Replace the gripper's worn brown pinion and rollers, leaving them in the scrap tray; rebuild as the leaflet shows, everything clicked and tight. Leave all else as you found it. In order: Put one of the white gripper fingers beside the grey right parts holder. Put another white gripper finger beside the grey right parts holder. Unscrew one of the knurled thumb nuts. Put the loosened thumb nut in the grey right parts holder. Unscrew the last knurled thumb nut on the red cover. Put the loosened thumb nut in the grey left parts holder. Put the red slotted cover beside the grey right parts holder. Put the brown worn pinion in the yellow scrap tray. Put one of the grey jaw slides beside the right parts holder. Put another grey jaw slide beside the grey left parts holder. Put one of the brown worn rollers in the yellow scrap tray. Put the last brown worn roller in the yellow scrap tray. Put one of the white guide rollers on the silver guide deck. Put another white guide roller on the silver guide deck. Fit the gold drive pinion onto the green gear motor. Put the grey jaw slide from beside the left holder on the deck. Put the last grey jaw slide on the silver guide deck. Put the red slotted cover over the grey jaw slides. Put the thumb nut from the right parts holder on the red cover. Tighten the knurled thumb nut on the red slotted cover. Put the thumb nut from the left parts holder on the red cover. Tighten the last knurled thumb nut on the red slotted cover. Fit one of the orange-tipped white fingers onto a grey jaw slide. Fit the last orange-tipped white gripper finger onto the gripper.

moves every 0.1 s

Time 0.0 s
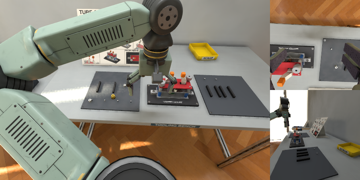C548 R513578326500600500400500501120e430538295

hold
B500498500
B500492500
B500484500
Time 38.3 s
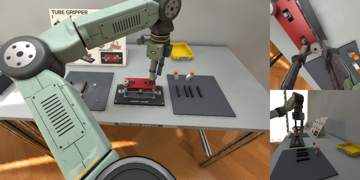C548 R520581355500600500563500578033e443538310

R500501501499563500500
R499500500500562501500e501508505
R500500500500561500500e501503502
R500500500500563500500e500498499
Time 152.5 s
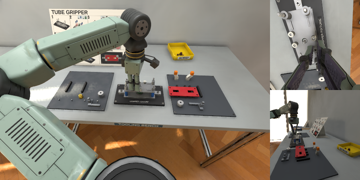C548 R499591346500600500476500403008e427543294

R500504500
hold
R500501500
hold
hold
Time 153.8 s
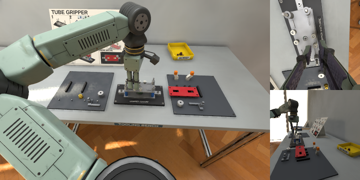C548 R498585346500600500476500403017e427541293

R478467500500497500500
R458483500500495500500e486498473
R444501500500493500500e479509466
R440511501500492500500e479515466
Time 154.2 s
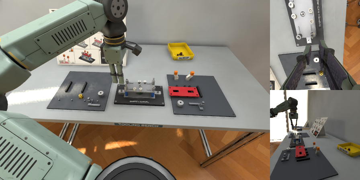C548 R484579346500600500482500402018e422541283

R441516501500492500500e481518468
R442518500499493500500e485514470
R442519500500493501500e490502467
R441521501500492501500e492500468
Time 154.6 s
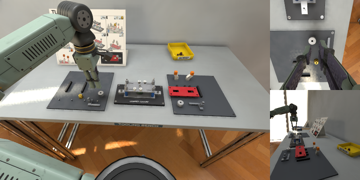C548 R456587346500600500494500400018e416546270

R444520501500493501500
R450519500500494500500
R463517500500495500500
R478516500501497501500
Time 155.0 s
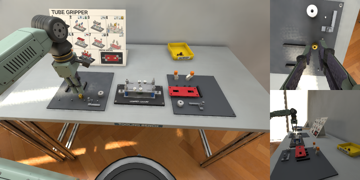C548 R437595346501600500503499400018e413550261

R490512501
R497505500500499501500
hold
hold
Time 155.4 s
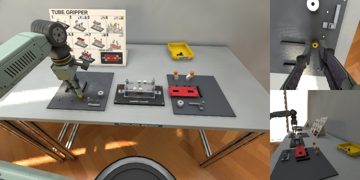C548 R436597346500600500504500400018e412551260

hold
R500507501500500500504
R500513501
R501516500
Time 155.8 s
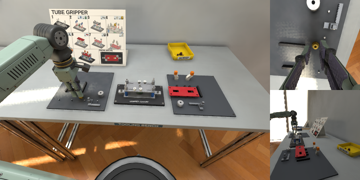C548 R436601347500600500504500400022e412552261

R501514500
R500508500
R500503500
hold
hold
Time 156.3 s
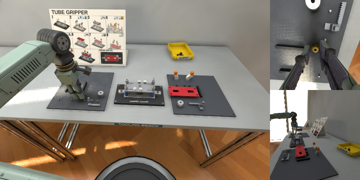C548 R436604347500600500504500400022e412554260

R500500500500500500479
hold
hold
hold
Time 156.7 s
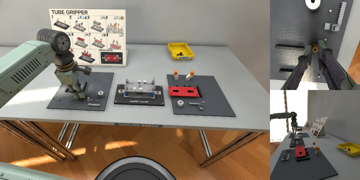C548 R436604347500600500504500400012e412554260

hold
hold
hold
hold
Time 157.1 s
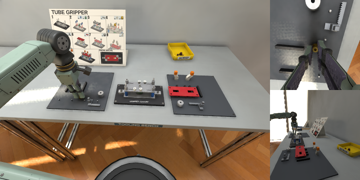C548 R436604347500600500504500400011e412554260

R500499500
R500494500
R502486500
R514479501500501500500
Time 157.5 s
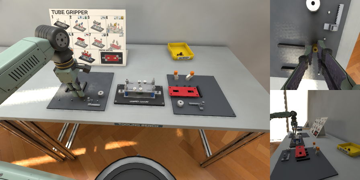C548 R437600347500600500504500400010e412553261

R528476502500503500500
R543476503500504500500
R553475504500505500500
R558476504500505500500
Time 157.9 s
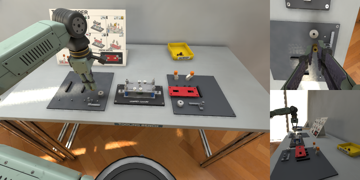C548 R453591348500600500499500400010e415546267

R558477504500505500500
R560476504500506499500
R559478504499506499500
R559482504500506499500
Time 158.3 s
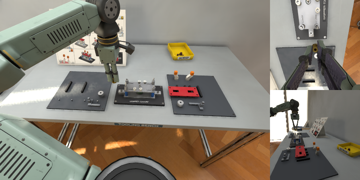C548 R478581349499600500491500400010e422538281

R559489504500506499500
R557500504500505499500e524488532
R550511504500504500500e520501533
R533517503500503499500e510516528
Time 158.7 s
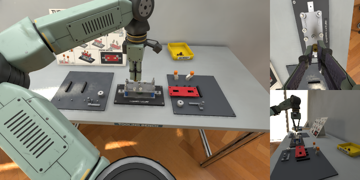C548 R500580351499600500484499401010e432534295

R517517502500502499500e501519517
R504510500
hold
R500500500
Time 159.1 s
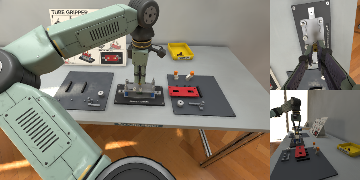C548 R505585351500600500482500402010e433539299

hold
hold
R499501501
R500503501
R500504500
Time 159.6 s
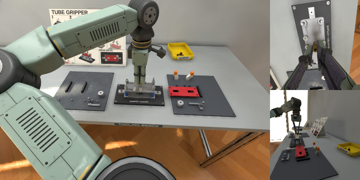C548 R505585351500600500482500402010e433539299

R500505500
R500505500
R500505500
R500505500
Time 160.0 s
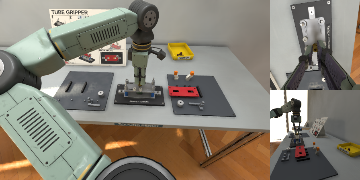C548 R505587351500600500482500402010e432540300

R500505500
R500505500
R500505500
R500505500
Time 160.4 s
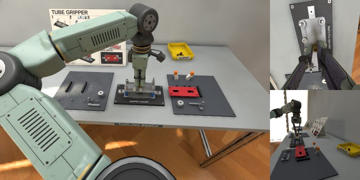C548 R505589351500600500482500402010e432541300

R500505500
R500506500
R500508500500500500500
R500510500
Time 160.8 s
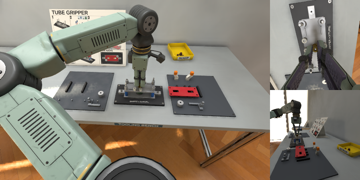C547 R505590351500600500482500402010e432541300

R500511500
R500501501500500500500
hold
hold
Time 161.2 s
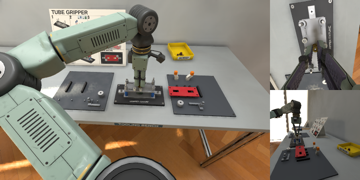C548 R505590351500600500482500402010e432541299

hold
R500501500
hold
hold
R500500500499500500500
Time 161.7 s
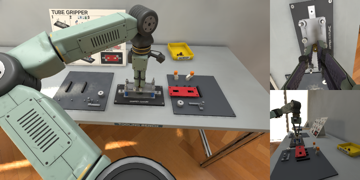C548 R505590351500600501482501402010e432541299

R500498500
hold
hold
hold
R500500500
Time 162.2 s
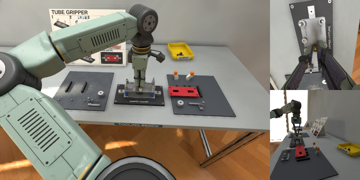C548 R505590351500600500482500402010e432541300

R500502500
hold
hold
R500501500500500500511
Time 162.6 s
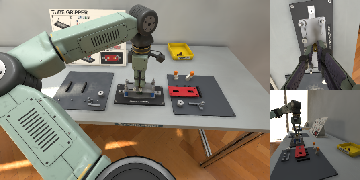C548 R505590351500600500482500402010e432541300

hold
R500501500
hold
R500496500
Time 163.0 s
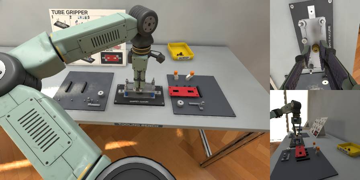C548 R505590351500600500482500402021e432541300

R499489500500499500500
R490482497500491500500
R474478493500478500500
R458482490500464500500
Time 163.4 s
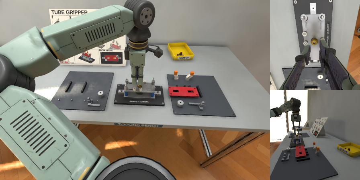C548 R500584350500600500496500400021e430538295

R448490488500455500500
R444501486499451500500e477501454
R443508486499450500500e478509457
R442513486500449500500e482507455
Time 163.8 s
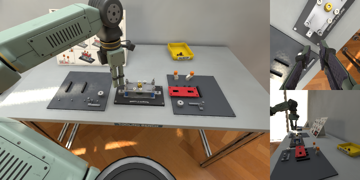C548 R481582345501600500553500415021e421537276

R443517486500450501500
R448518487499454501500
R452517488499458501500e493505467
R462516491500467501500e491517478
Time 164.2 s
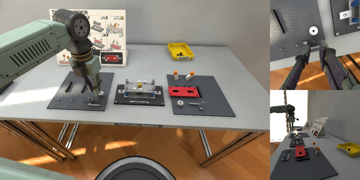C548 R455590339500600500597500476021e416538258

R478516494500480500500
R492512498500492500500
hold
hold
